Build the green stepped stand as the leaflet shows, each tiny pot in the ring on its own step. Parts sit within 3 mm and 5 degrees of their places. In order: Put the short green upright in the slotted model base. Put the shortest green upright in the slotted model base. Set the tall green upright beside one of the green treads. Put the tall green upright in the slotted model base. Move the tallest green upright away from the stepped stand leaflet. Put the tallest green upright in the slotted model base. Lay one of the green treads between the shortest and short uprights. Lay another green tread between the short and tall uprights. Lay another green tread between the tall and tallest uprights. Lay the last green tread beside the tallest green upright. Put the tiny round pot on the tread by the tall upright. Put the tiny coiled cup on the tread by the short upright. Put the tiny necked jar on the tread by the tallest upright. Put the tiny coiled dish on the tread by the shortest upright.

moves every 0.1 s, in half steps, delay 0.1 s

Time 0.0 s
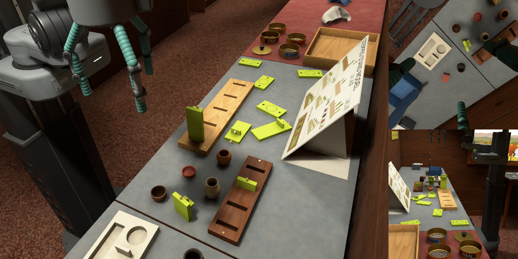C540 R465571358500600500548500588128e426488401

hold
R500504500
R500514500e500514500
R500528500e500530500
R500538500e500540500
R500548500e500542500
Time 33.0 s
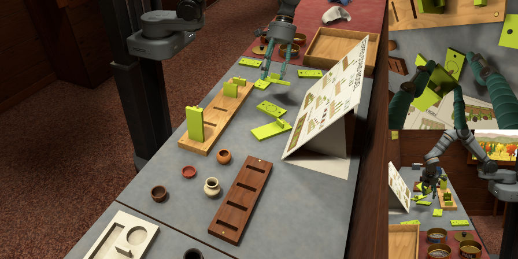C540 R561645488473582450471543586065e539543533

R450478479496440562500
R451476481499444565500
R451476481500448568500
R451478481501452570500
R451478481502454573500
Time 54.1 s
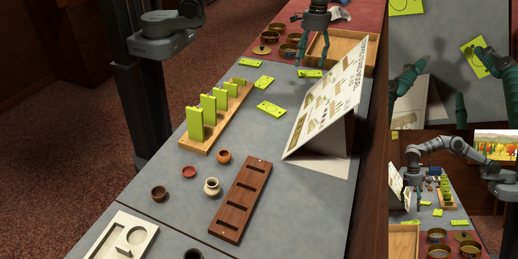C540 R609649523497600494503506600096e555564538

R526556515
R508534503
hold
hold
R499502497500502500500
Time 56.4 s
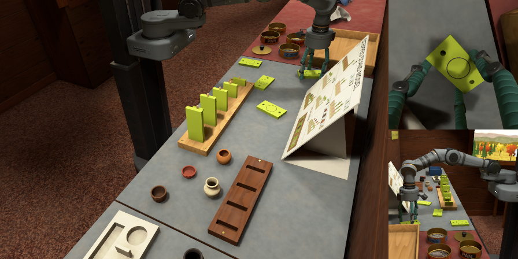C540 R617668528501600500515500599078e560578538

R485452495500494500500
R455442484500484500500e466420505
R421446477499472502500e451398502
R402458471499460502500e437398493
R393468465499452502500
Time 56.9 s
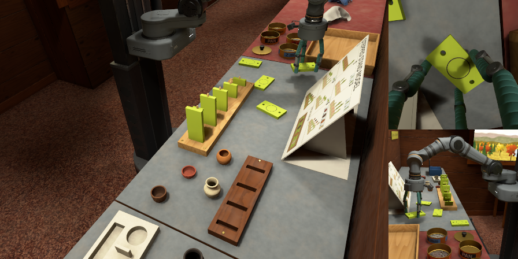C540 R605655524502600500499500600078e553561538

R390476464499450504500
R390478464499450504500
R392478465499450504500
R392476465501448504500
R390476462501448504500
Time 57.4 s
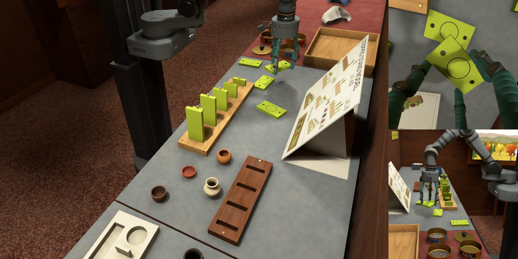C540 R576649515502600500454502589078e534540535

R390478462499450504500
R390478462499450504500
R392480463501452504500
R396492464501458503500
R405508467501466503500e456488487
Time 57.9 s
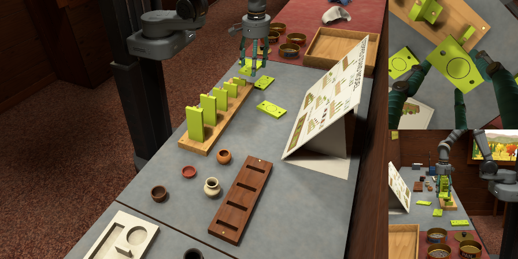C540 R547643505502600500419502559078e514529531

R438524478499480502500e486500485
R473534493e509508480
R493526496499498504500
R499510497
hold
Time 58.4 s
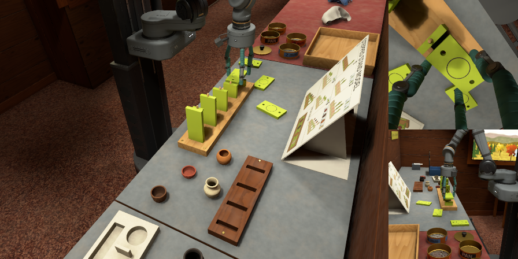C540 R536649501500600500412500548078e509528526

hold
hold
hold
R498506495503500499500
R494512492
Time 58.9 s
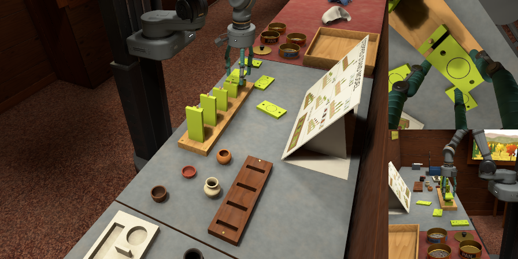C540 R535649501501600500412500548078e510528526

R496514492503500499500
R499514497
R500516500
R500518500
R500512500
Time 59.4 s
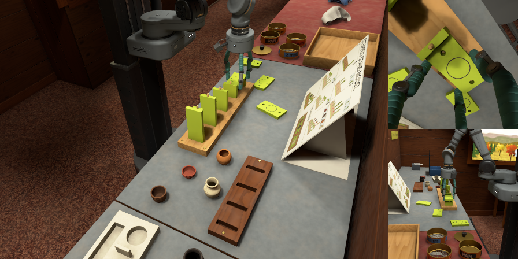C540 R535653500501600502412500548078e511530522

hold
hold
R500500500500500500516
hold
hold
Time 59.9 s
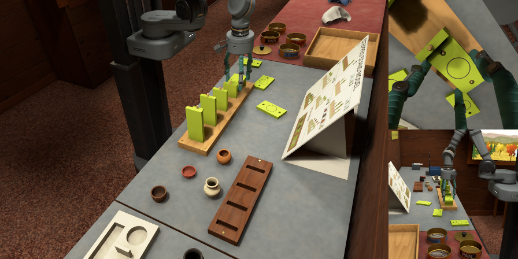C540 R535654500501600501412500548080e512530521

hold
hold
hold
R500496500
R501472503
R504450512500498500500
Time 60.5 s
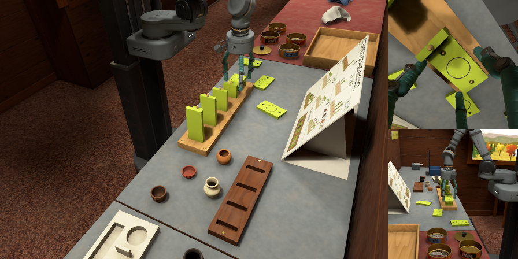C540 R535654500501600501412500548094e512530522

R515452548500490500500
R529468586500480500503
R536490610500474500503
R539508615500470500500
R537516614500470500500
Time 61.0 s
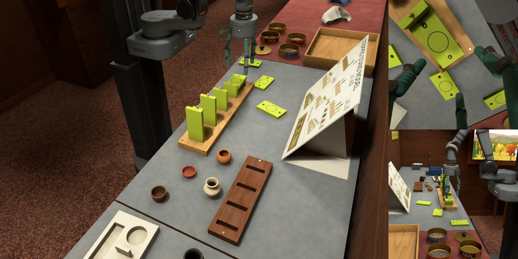C540 R540644516501600501407501536097e508526537

R537516614500470500500
R539516615498470499500
R539518613500470500500
R537528608500472500500
R533538594501476498500
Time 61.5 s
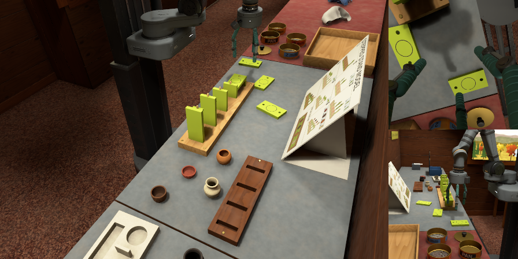C540 R550649547500600499400500508097e516527554

R521546562503486499500
R509546529503494499500
R502528505
R500508500
hold
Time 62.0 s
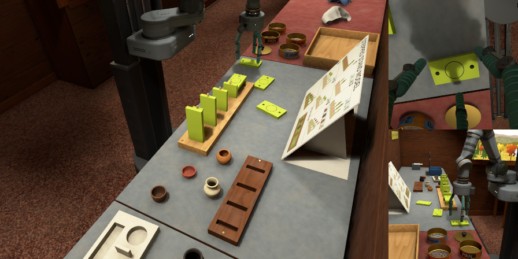C540 R555660561500600499400500496097e527533563

hold
R501518498
R501536498502500501495
R500538500
R500530500500500500476
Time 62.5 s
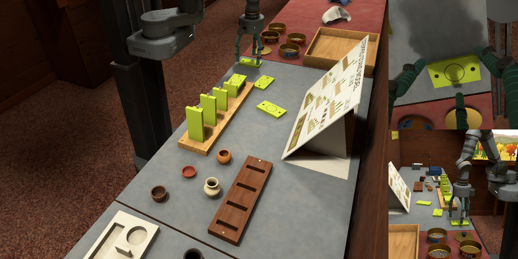C540 R555663561500600500400500496096e531535562

R498516499
hold
hold
hold
hold
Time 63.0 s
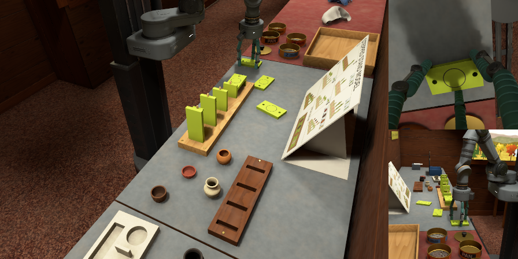C540 R555667561500600500400500496078e534538562

R500496500500500500492
R497474497500502500500
R494450487500506500500
R481440457500522500504
R466442427502540501500e430464463
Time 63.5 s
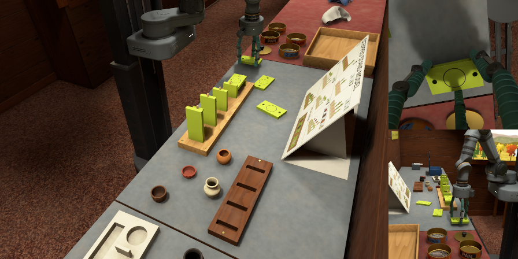C540 R554662560501600500400501498078e529534561

R456452407501554503500e435472454
R452462399499560502500
R451468396499564502500
R451468396499566502500
R451468396499566504500
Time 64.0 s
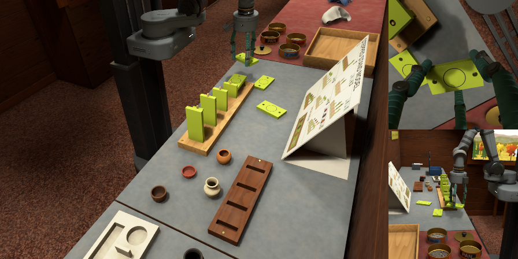C540 R543649536501600501411501545078e512526549

R452468395499566502500
R452470395497566501500
R452470395497566501500
R451468396499566502500
R451470396499564502500
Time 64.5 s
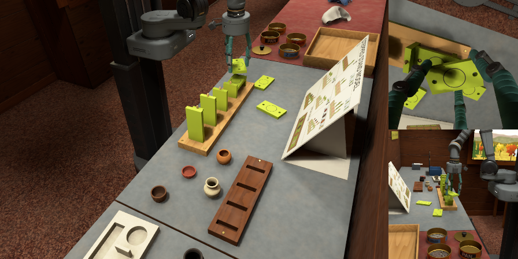C540 R531641508501600500454500589078e501524538

R452482399499554502500
R458498407499542502500
R473520438498526499500
R489534471
R496524494
